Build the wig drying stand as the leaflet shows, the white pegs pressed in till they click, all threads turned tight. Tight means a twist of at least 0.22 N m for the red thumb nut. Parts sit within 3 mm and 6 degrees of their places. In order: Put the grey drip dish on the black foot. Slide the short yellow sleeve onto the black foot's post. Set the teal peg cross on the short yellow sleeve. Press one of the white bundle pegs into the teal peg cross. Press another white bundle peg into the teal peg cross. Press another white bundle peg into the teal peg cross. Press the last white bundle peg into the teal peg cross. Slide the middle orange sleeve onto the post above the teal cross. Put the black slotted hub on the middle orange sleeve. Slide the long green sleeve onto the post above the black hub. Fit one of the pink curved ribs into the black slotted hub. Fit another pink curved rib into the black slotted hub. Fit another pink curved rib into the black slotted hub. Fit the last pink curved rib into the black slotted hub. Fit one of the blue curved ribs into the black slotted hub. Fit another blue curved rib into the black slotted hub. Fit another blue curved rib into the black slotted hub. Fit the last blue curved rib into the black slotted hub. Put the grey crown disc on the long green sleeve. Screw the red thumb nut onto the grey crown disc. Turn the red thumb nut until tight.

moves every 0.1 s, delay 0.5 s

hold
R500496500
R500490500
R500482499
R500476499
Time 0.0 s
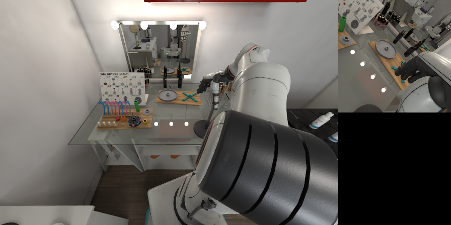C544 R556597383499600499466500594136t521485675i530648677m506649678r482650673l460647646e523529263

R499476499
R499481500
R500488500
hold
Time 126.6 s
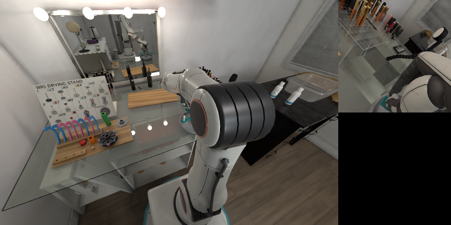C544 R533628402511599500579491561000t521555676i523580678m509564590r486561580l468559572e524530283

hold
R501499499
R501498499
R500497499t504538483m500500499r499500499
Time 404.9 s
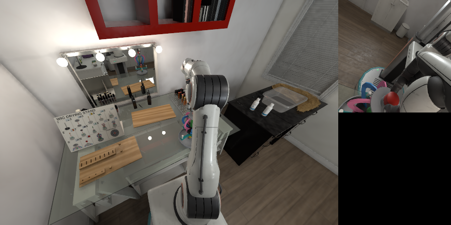C544 R546631389502600500515500401013t521542676i522590678m510564589r486560580l469559572e530545320

Rt502511497i502489497r500501499
R500499500t500504499i500496499
Rt500499500i500501500r500499500
Rt500499500i500501500r500499500
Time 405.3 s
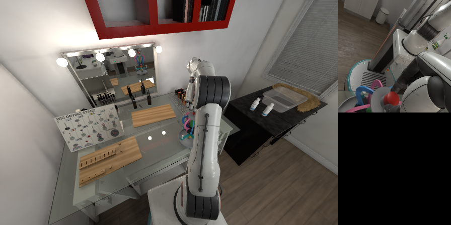C544 R545631390501600500498500400013t520542676i522590678m510564589r486560580l469559572e532546321

Rt500498500i500501500
Rt500497500i500502500
Rt500496500i500503500
Rt500498500i500503500
Rt500499500i500503500m500499502r500500502l500499502
R500499498500498500500t501499500m500499508r500499505
R500499498500489500500t501495500i500505499m499497510l501497507
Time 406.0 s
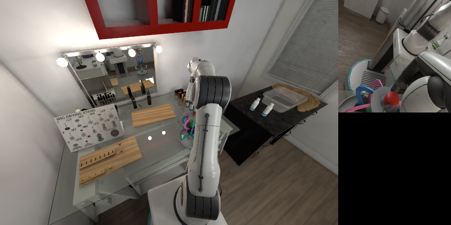C544 R545631390500600500498500400017t520540676i521593678m510564589r486560580l469559572e532546321

R499499499500478499500m499499509r500498509l501498504
R499499499500464499500i500503500m499500507l501498508
R499498499500453499500m500500503r500499506
R500498499500449499500m500500503l501499506
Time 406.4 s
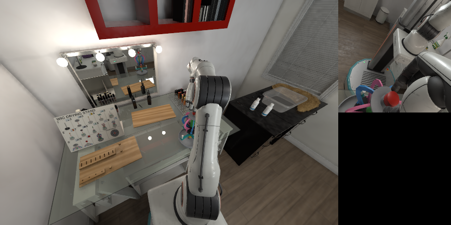C544 R545631390500600500499500400021t520537676i521597678m510563592r486559582l469559573e532546321

R500498499500448499500m500500503r499500503
R499498499500449499500
R499498499500448498500
R499498499501449498500
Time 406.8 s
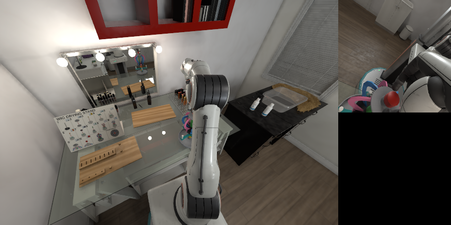C544 R545631390500600500548500412027t521533676i522602678m509561602r486557591l470556582e527541315

R500498498501449499500
R500498498501449500500
R500499498501452500500
R500499498501457499500
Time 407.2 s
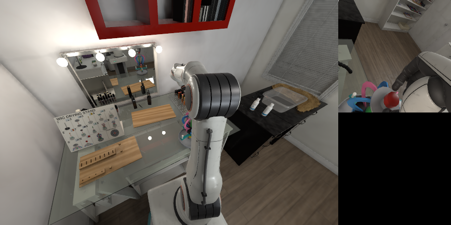C544 R545631390500600499596500473027t521533676i522601678m509561605r486557593l470555585e524533296

R500499498501463499500
R500499499501466500500
R500498499501472501500
R501498499502478501500
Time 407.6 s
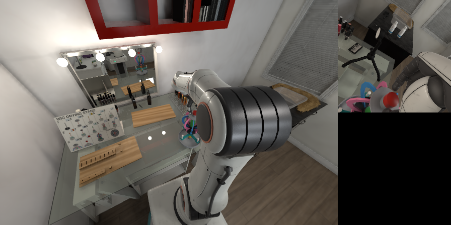C544 R545631390500600499588501548027t521533676i522601678m509561605r486557593l470555585e527529274

R501499499501482500500
R501499500501482500500
R500500500501482501500
R501500499500483501500
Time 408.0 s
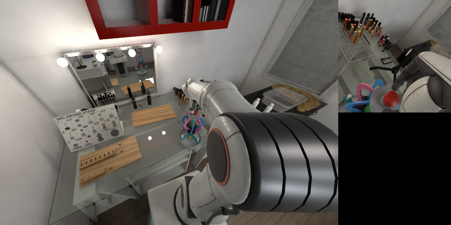C544 R545631390501600499553501585027t521533676i522601678m509561605r486557593l470555585e527529263

R501499499500483500500
R501499500500482500500
R501500499500483501500
R500500500500483501500
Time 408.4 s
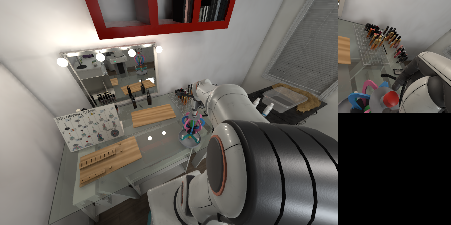C544 R545631390501600500527500596027t521533676i522601678m509561605r486557593l470555585e526529261

R500499500500483501500
R500499499500481501500
R501500499500477501500
R501500500500474500500
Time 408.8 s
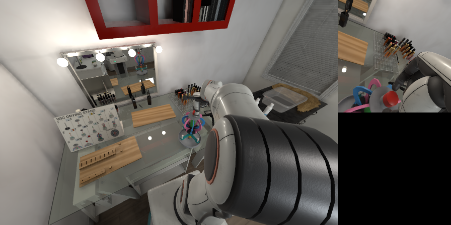C544 R545631389501600499500501600027t521533676i522601678m509561605r486557594l470555585e525529263

R500500500500473500500
R500500499499469501500
R501501499498463501500
R502501500498459500500
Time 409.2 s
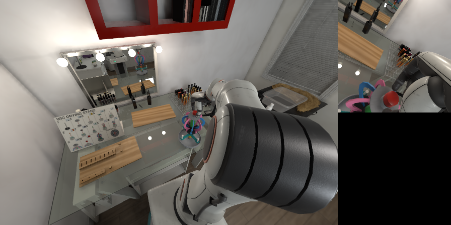C544 R545630389501600500470500595027t521533676i522601678m509561605r486557594l470555585e527529268

R501501500498455500500t500503500i500495499m500501499r500500499l500500499
R501500499498453500500t500501501i499498500m500501501r500500501l500500499
R501501499498461500500t500504500i500494499m500500499r500500499
R501501499497472500500t500499500i500501500m500500501r500500501l501500500
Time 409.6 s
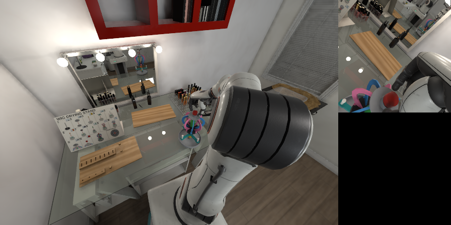C544 R545630390501600501429500570027t521533676i522601678m509561605r486557594l470555585e532530281

R500500499497486500500t500499500
Ri500502500
R500500498499500500500
hold
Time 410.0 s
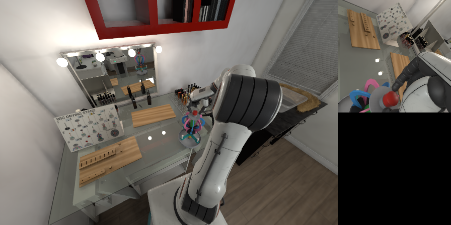C544 R545630390501600502401500512025t521534677i521599678m509562605r486557594l470555584e539534298

Rt500503500i499498500
Ri500499500
R500499498500501500500t500507499i500495500m500500497r500500497l500501498
Rt500505500i500497500m500500501r501500500l500500501
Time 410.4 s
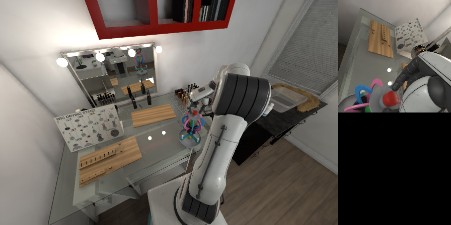C544 R545631390500600501400500499026t521534677i522599678m509562605r486557594l470555584e541536303

Rt500504500i499497500m500500501r500500501l500500501
Rt500503500i499496500
Rt500504500i500496500
Ri500496500
Rt500499500i500495500
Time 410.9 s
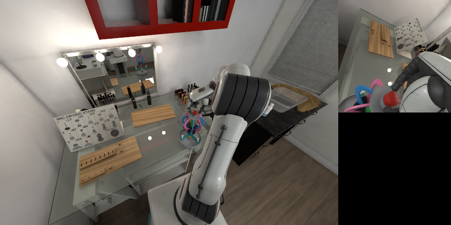C544 R545631389500600500400500500020t521538676i522597678m509562604r486557592l470556583e540536302

R499500499t500503499i500496499m500500499r500500499l500500499
Rt501509497i502491497m500500496r500500496l501500496
Rt501515496i502487496m500499495
Rm500500495r500500496l501501496
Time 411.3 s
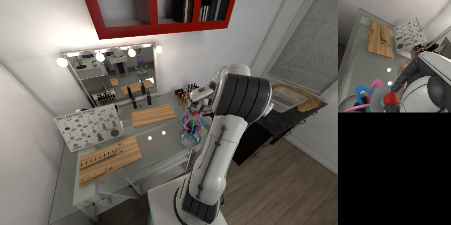C544 R545631389500600500400500500014t521542677i521593678m509561605r486557594l470555585e540536302

R500500499m500500495r500500496l501501496
R500501499500502500500m500500495r500500496
R500501499500508500500m500500496r500501496l501501497
R500501499500514500500m500500496r500501496l500501497
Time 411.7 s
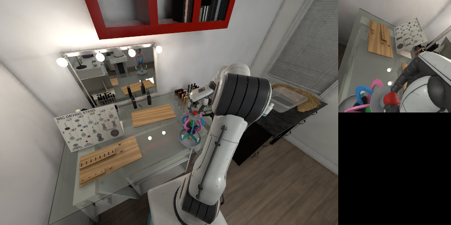C544 R545631389500600500400500500012t521543676i522591677m509561602r486557591l470556582e540536302

R499501499500522500500t502513497m500500496r500501496l500501497
R499501499501529500500m500500496r500501496l500501497
R500501499501531500500
R500501499501531500500m500501498r499502498l500501498
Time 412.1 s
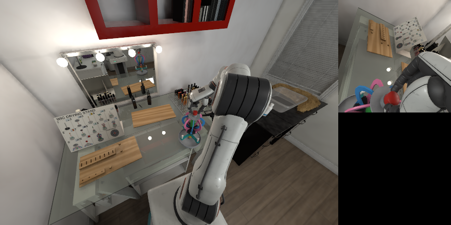C544 R545631389500600500400500506012t521543676i522591677m509561596r486557586l470557578e540536301

R500501499502531500500
R499501499502531500500m500502498r499502498
R499501499501531499500
R500501499501531499500
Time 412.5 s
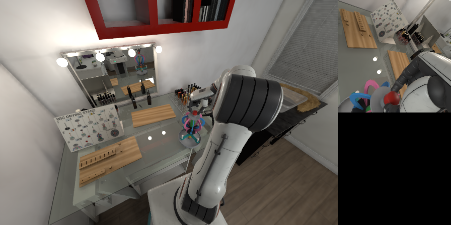C544 R545631390500600499410500543012t521543676i522591677m510562591r486558582l470558574e537532291

R500501499502531500500
R500501499502529500500
R500501499501526499500
R500501500500523499500
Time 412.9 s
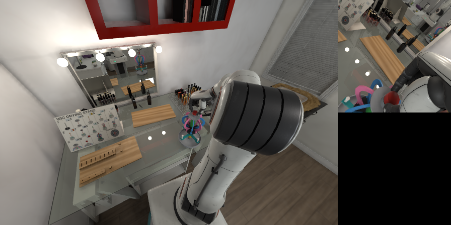C544 R545631390500600499439501580013t522544676i522591677m510564589r486560580l469559573e531529278

R500501500501521499500
R500501499501519499500
R500501499500518499500
R500501500500518499500
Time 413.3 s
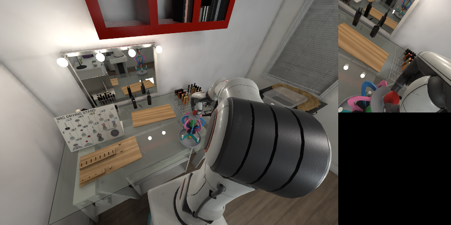C544 R545631390499600500479500598012t522544676i522592678m510564589r485560580l469559573e526529267

R500501500501517499500
R501500500501518500500
R501500500500518500500
R500500500500519499500
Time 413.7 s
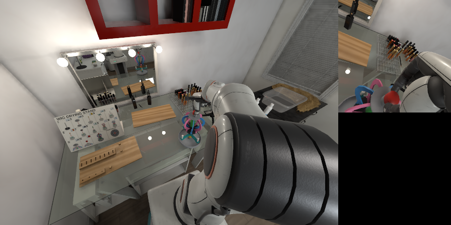C544 R545631389500600500509500600012t522544676i522592678m510564589r485560580l469559573e525529262

R500500500500522499500
R501500500500524500500
R501500500500527500500
R501500500500529500500t499512497i502487497r500501499
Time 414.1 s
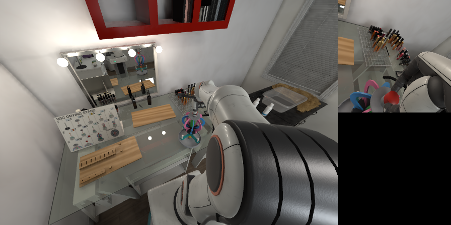C544 R545631390499600500535500593012t523544676i522592678m510564589r485560580l469559573e526529261

R501500500500530500500
R501500500499531500500
R501500500499531500500
R501500500499531500500
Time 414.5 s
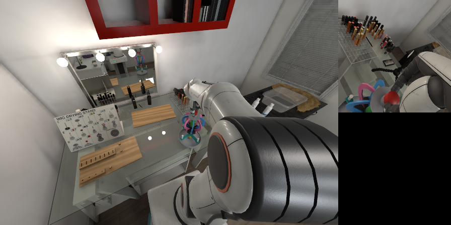C544 R545631390499600500567500574012t523544676i522592678m510564589r485560580l469559573e527529264

R501500499499531500500
R501500499499531500500
R501500499499531500500
R501500499499530501500
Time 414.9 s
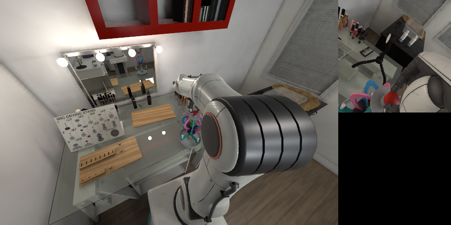C544 R545631390500600501593500536013t522543676i522591678m510564589r486561580l469559573e527529276

R501500499499530501500
R501500498499531501500
R501500498500531501500
R501500498500530501500
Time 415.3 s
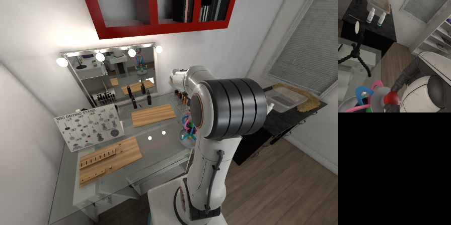C544 R545631390501600501599499489013t521543676i522591678m510564589r486561580l469559573e524531291

R500500498499530501500
R500500498499530501500
R500500498500525501500
R500500498500520501500
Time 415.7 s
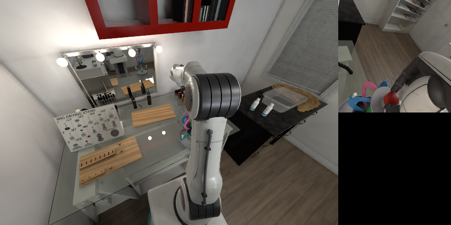C544 R545631390501600501583500445013t521543676i522591678m510564589r486561580l469559573e524536304

R500500498500511501500t501514496
R500500498500504501500
R500500498
hold
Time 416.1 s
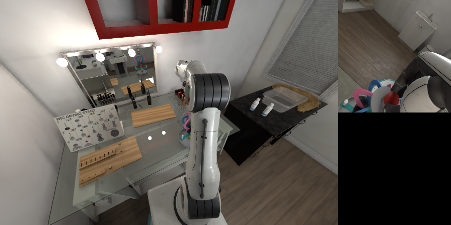C544 R545631390501600501552500415013t521543676i522591678m510564589r486561580l469559573e526541314

Rt501512497i501489497
Rt500506499i500495499
R500499498t500499500i500501500
Rt500499500
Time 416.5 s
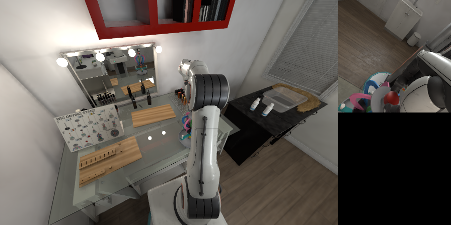C544 R545631390500600500542500409013t521543676i522591678m510564589r486561580l469559573e527542316

Rt500499500i500502500
Rt500498500i500502500
R500499499t500497500i500503500
Ri500502500
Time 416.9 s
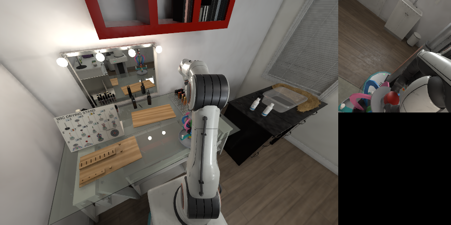C544 R545631390500600500542500409015t522541677i522592678m510564589r486561580l469559573e527542316

Rt500498500m500499505r500499502l500499502
Ri500501500m500499508r500499505l501496504
Rt500499500m499499508r500496507l501497507
R500499499500492500500t500495500i500505500m499500506r500498508l501499504
R500499499500481500500m499501505r500500506l501500503
R500498498500469499500t500496500m500502505r500501505l501500502
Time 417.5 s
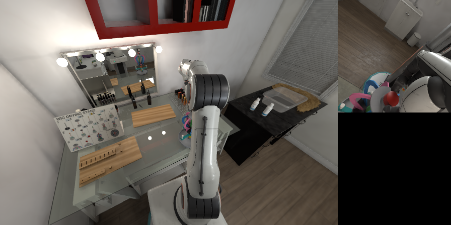C544 R545631390500600500543500410020t521538677i522595678m510564589r486561580l469559573e527542316

R500498498500458499500m500500503r500500503l500500502
R499498499500452499500t500499500m500500503r500500503l500500502
R499499499500450499500r500499502l500500503
R499499499500451499500m500500502
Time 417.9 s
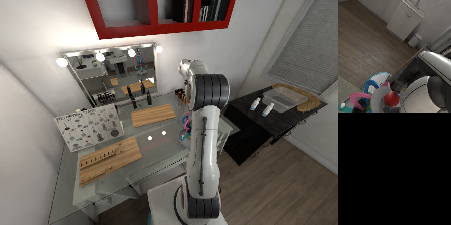C544 R545631390500600500551500414024t521535677i522598678m509562598r486557588l469556579e526541314

R500498499501450499500m500499502l501500502
R500498498501451499500
R500498498501451500500l501500501
R499498498501455500500m500500501
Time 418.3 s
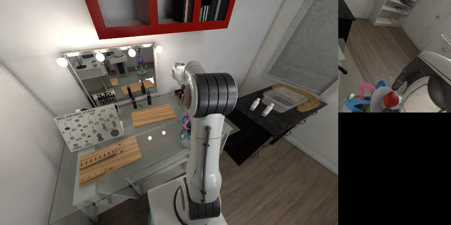C544 R545631390500600500593500462028t521533677i522601678m509563603r486558592l469556582e524533297

R500498498501461500500
R500499499501465500500
R501499499502472500500
R501499499502478500500
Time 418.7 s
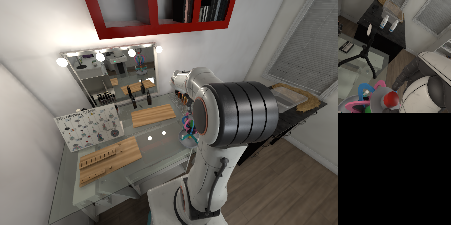C544 R545631390500600499593500536028t521532677i522601678m509562605r486557593l470556584e527529275

R501499499501482500500
R501499500500482501500
R501500499500482501500
R501499499501483500500
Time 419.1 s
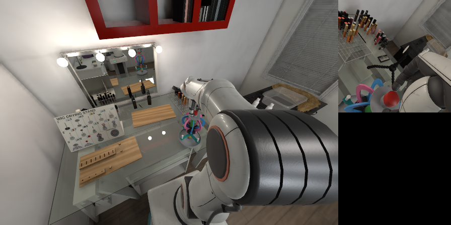C544 R545631390501600499558501582028t521532677i522601678m509562605r486557593l470556584e527529263

R500499499501483500500
R501499500500483501500
R501500500500483501500
R500500500500482501500
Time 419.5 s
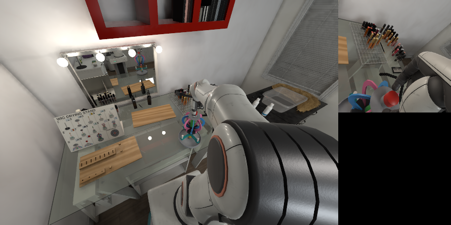C544 R545631390501600499531501595028t521532677i522601678m509562605r486557593l470556584e526529261

R500500500500482501500
R501499500500480501500
R500500499499477501500
R500500500500476500500
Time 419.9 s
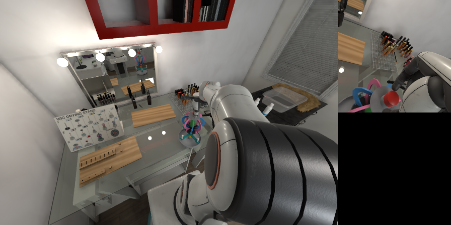C544 R545631389501600500505500600028t521532677i522601678m509562605r486557593l470556584e525529262

R500500500500475500500
R501500499499470501500
R501500499498464501500
R501500500498459500500t500501500
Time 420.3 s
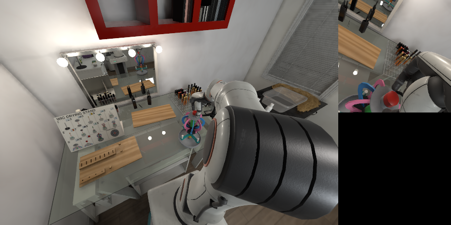C544 R545631389501600500475500597028t521532677i522601678m509562605r486557593l470556584e527529268

R501500500498455500500t500506499i500495499m500500499r500500499l500500499
R501501499498456501500t500501500i499500500m499500500r500500501l500500501
R501501499498464501500t500506499i500494499m500500498r500500499l500500499
R500500499497476500500t500498500i499501500m500500501r500500501l500500501
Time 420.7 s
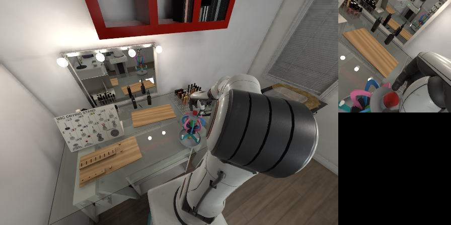C544 R545631389501600501436500577028t521532677i522601678m509562605r486557593l470556584e532529280

R500500499497489500500
Rt500497501
hold
hold
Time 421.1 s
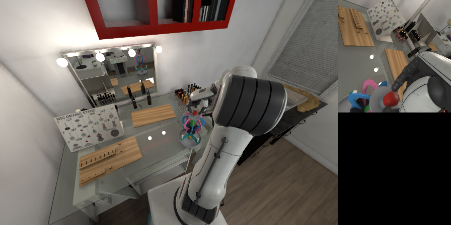C544 R545631389501600502402500522024t521535676i522599678m509562605r486557594l470556584e539534297

R500499499500502500500t500503500i500497501
R500498499500503500500t500504499i500499500m500500499r500500499l501500499
Rt501509498i501493499m500500497r500501497l501500497
R500499499500501500500t500505500i500496500m500501500r499500500l501500500
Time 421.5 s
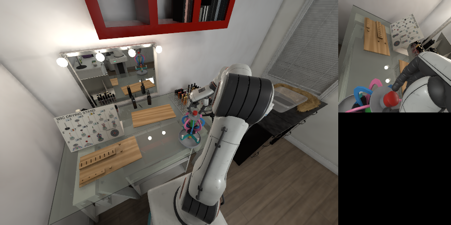C544 R545631389500600500400500507025t521534676i521599678m509562606r486557594l470556585e540535301

Rt500502501m500500501r500500501l500500501
Rt499500501i499497501
R499499500t500503500i500495500
Rt500505500i500494500
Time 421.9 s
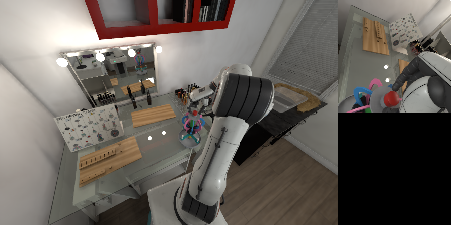C544 R545631389500600500400500510022t521537676i522598678m509562605r486557594l470556584e540535300

Ri500499499
Rt500504499i500494498r500500499l500500499
Rt500509497i501488497m500500496r500500496l500501497
Rt501514496i502483496l501501496
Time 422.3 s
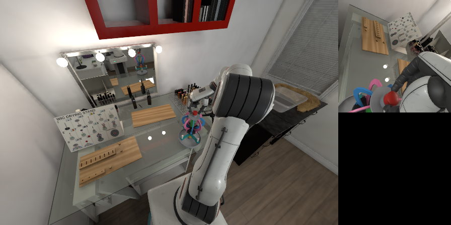C544 R545631389500600500401500510016t521541677i521594679m509561605r486557594l470556585e540535300

R500499499t501514496m500500495r500500496l501501496
Rt501515496m500500495r500500496l501501496
R501500499r500500496
R500501499500501500500m500500496r500501496l501501497
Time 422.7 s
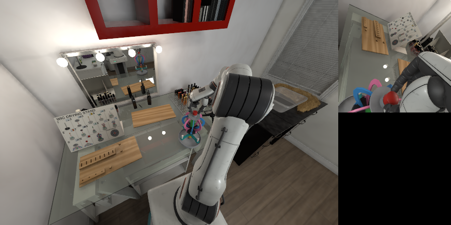C544 R545631390500600500401500510013t521543677i521592678m509562605r486557593l469556583e540535300

R500502499500506500500m500500496r500501496l500501497
R500501499500513500500
R500501499501521500500m500500496r499501496l500501497
R500501499501527499500m500500496l500501497
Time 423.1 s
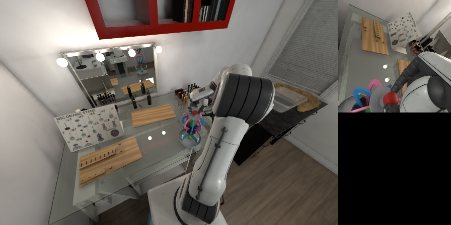C544 R545631390500600500401500510012t522543676i521591678m509562598r486557587l470557578e540535300

R500501499501530500500
R500501499501530500500m500501497r500502498
R500501499501530500500
R500501499501531499500
